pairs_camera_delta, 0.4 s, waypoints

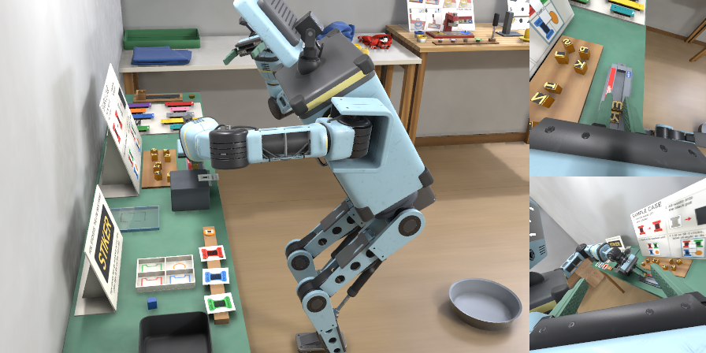R -82 -403 1990, -42 59 -69, -81 10 58, 110. L -227 -61 1914, -13 28 95, 99 -6 15, 19. Base. Camera 1672, 2 -89 -46

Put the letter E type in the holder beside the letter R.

R: position x=+0 y=+0 z=+0 | L: position x=+0 y=+10 z=+3 rotation rx=-0.1 ry=+0.1 rz=-0.1 grip=-19 | base forward=+0 left=+0 turn_left=+0.0
